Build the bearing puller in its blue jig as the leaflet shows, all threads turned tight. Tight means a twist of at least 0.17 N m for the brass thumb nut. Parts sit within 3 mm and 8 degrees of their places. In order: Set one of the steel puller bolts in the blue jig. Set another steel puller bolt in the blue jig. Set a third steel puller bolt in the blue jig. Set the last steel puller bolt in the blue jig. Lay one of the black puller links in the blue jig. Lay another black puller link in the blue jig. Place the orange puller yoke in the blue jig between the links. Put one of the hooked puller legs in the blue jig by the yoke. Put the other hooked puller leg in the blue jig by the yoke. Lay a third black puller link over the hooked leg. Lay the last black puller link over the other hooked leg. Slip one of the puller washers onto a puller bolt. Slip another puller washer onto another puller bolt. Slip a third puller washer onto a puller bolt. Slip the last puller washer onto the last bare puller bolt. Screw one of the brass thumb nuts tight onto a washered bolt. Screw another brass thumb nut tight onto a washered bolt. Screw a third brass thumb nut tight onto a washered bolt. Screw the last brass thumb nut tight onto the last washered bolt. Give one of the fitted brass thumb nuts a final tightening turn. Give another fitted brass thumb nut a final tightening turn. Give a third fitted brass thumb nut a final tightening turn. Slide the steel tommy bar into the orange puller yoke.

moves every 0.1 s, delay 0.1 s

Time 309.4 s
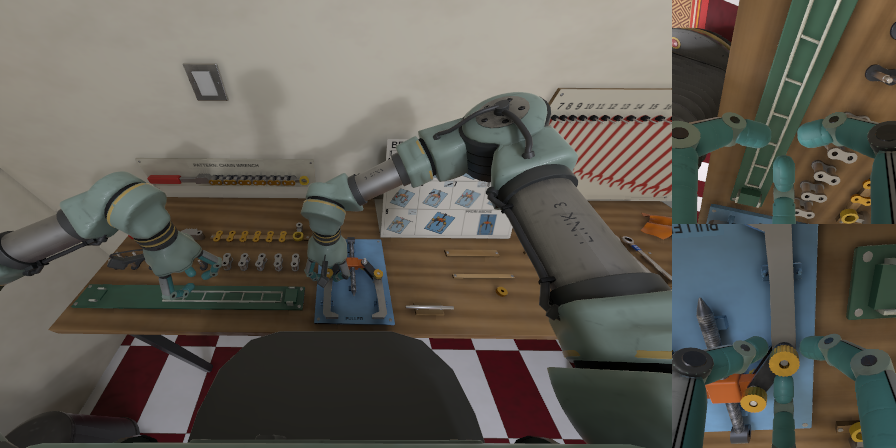C546 R497629327500600500417500555031t500476647i520512647m480511647e558535319 L422617314500600500424500565024t500520633i517490633m483490633e367567268 E500546

R501500498500502500500t500505500i495497500m505498500
R501500498500504500500t500505500i495497500m505497500
R501501498500510500500t500505500i499499500m500499500
R501501498500529500500t500503499i495497498m504497498
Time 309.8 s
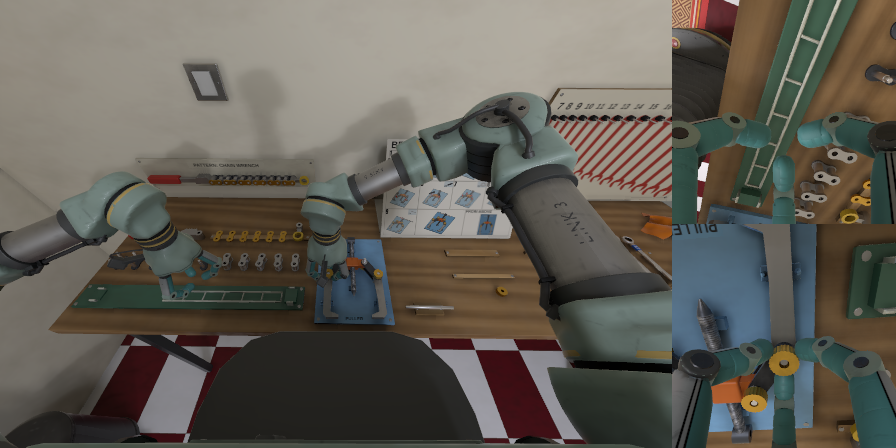C546 R497629327500600500418500557022t500481647i516509648m483510647e558535319 L422617314500600500424500565024t500520633i517490633m483490633e367567268 E500546

R501501498500551500500t500506497i490495495m509494495
R501501499500568500500t500509495i485492492m514491492e504519503
R501501499501576500500
R501501498501579500500m513492493
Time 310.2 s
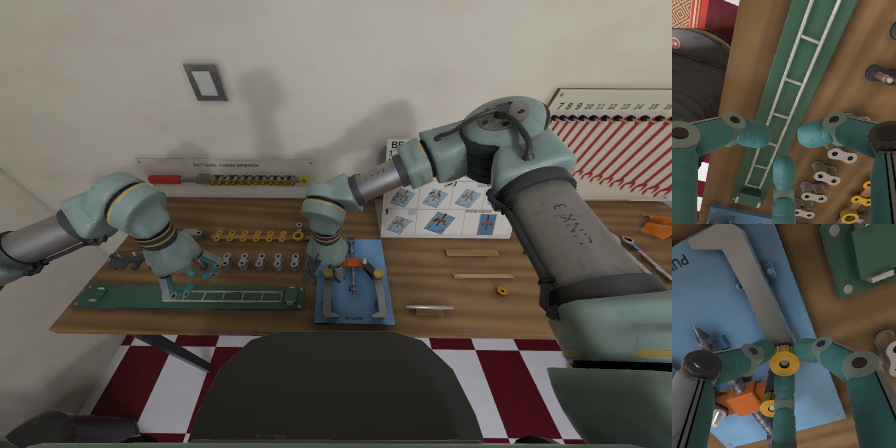C546 R497629327500600500448500585020t500483647i515509647m484510647e559537320 L422617314500600500424500565024t500520633i517490633m483490633e367567268 E500546

R501500498501580500500
R501500498500581500500i487494493m512493494
R501500498500581500500
R501500498500581500500
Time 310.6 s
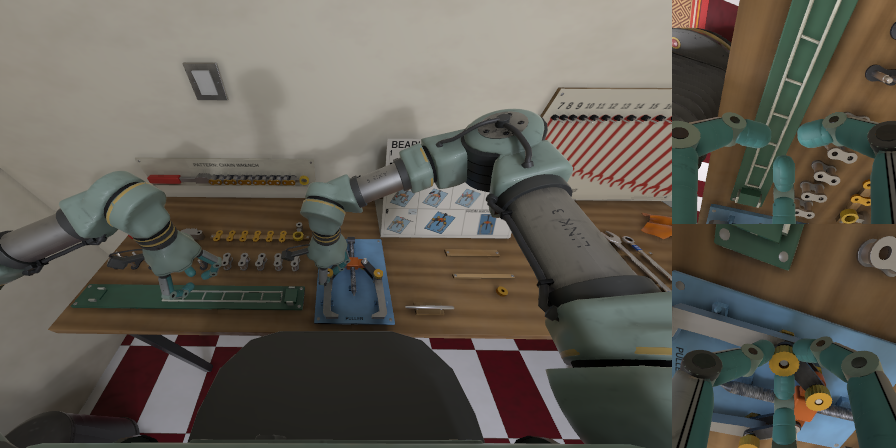C546 R497629327500600500530500595019t500483646i515508647m485509646e561541320 L422617314500600500424500565024t500520633i517490633m483490633e367567268 E500546

R501500498500581500500
R502500498500581500500
R501500498500581500500e506524501
R501500498501581500500
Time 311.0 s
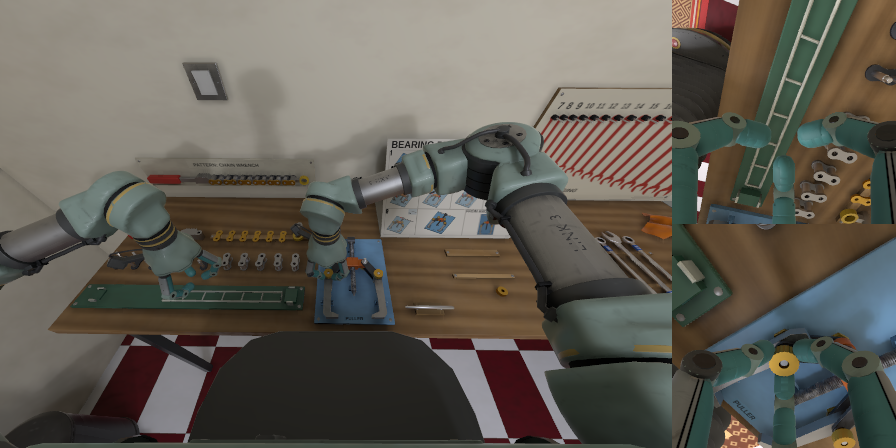C546 R497629327500600500592500538019t500483646i515508647m485509646e563545321 L422617314500600500424500565024t500520633i517490633m483490633e367567268 E500546

R501500498501581500500
R501500498500581500500
R501500498500581500500
R501500498500581500500
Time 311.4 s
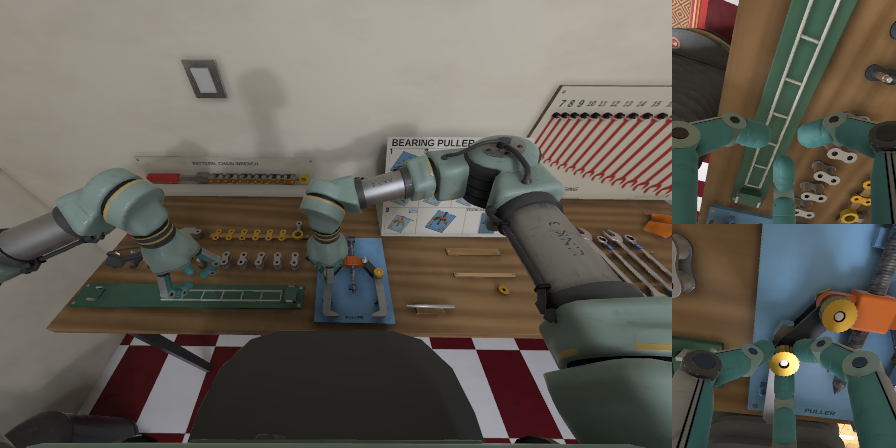C546 R497627327500600500589500454019t500483646i515508647m485509646e565550321 L422615314500600500424500565024t500520633i517490633m483490633e367566268 E500546

R501500497500581500500
R501500497500581500500e503530498
R501500497500581500500
R501500498500581500500
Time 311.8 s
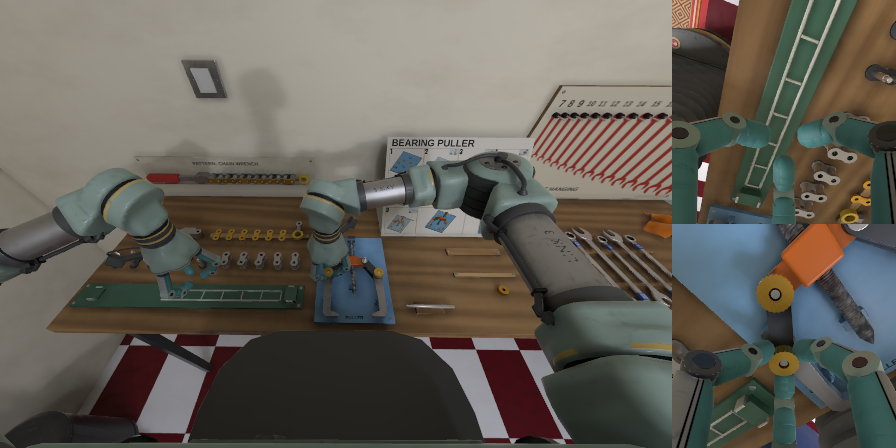C546 R497628327500600500522500403019t500483646i515508647m485509646e566557321 L422615314500600500424500565024t500520633i517490633m483490633e367566268 E500546

R501501498500581500500
R501500498500581500500
R500500498500581500500
R501500498500581500500
